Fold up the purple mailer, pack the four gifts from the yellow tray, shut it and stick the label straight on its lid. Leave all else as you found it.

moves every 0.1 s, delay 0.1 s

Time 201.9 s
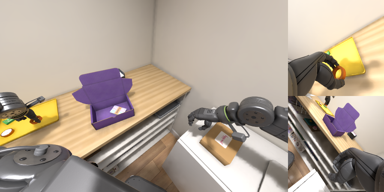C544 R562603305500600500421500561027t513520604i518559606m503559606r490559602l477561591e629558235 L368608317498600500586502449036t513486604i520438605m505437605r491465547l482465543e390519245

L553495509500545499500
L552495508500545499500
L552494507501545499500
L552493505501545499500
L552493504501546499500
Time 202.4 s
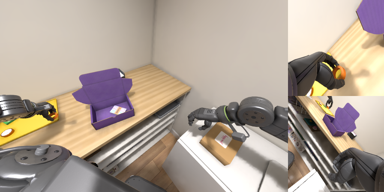C544 R562603305500600500421500561027t513520604i518559606m503559606r490559602l477561591e629558235 L388606321498600501543502410036t513486604i520438605m505437605r491465547l482465543e393515242

L551493503500546499500
L551494503500545499500
L552494503500545499500
L554494504500545499500
L559495505500545499500
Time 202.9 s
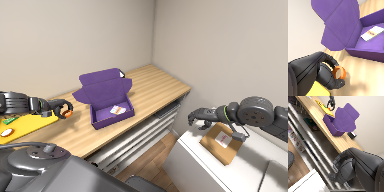C544 R562603305500600500421500561027t513520604i518559606m503559606r490559602l477561591e629558235 L407604323499600502485502401036t513486604i520438605m505437605r491465547l482465543e399506249

L566496506500545499500
L573497508500545499500
L579498510499544498500
L580504510499541498500
L576514510499537498500
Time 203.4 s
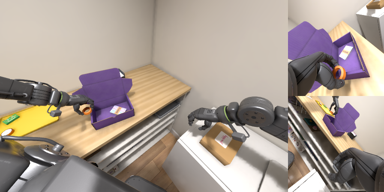C544 R562603305500600500421500561027t513520604i518559606m503559606r490559602l477561591e629558235 L433602326499600501433501426036t513486604i520438605m505437605r491465547l482465542e406500264

L562528507500530498500
L541542504501520498500
L521550502
L509550500
L503543499
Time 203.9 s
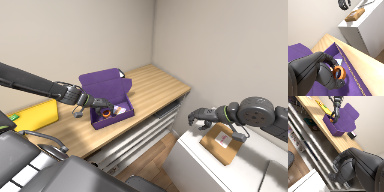C544 R562603305500600500421500561027t513520604i518559606m503559606r490559602l477561591e629558234 L452615329501600501413501451036t513486604i520438605m505437605r491465547l482465542e404509284

L501532499
L501520499
L500511499
hold
hold
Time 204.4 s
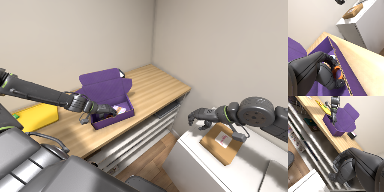C544 R562603305500600500421500561027t513520604i518559606m503559606r490559602l477561591e629558234 L452626329502600501413502451036t513486604i520438605m505437605r491465547l482465542e397523289

L500500499
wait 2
L500498499t500491499i499504500m500504499
L500495499t500499500i500500501m500501500
L500482499t500501500i500499500m500499500
L499466499t500501500i500499500m500498500
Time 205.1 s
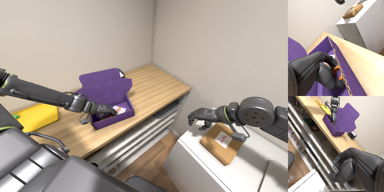C544 R562603305500600500421500561027t513520604i518559606m503559606r490559602l477561591e629558234 L452625329502600501413502451038t513487604i520437606m505436605r491465547l482465542e397523289

L496446498500498500500t500501500i500498499m500498500
L488435497500495500500t500502500i500497500m500497500
L468443493500486500500t500506500i500493500m500494500r500500502l500501503
L447459490500477500500t500504500m500495500r500501503
L429477487500469500500r500501506l501502505
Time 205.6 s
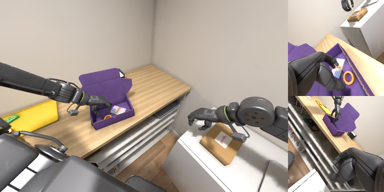C544 R562603305500600500421500561027t513520604i518559606m503559606r490559602l477561591e628558234 L447606328501600502417502445048t512492605i520432606m505431605r491465548l482466544e406505279

L420490486499465500500l500500503
L418497486499461500500l500500503
L421501488499459500500r500500502
L428503489500457500500
L433505491500456501500r500500502l501500501
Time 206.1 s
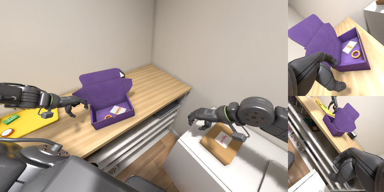C544 R562603305500600500421500561027t513520604i518559606m503559606r490559602l477561591e629558235 L419603324502600502451502413052t512493604i520429606m505429605r491466554l481466549e404500260

L438506491499455501500t500499500
L441506492499455501500
L441506492499455501500l500501501
L440506492499455501500
L436506490500455500500
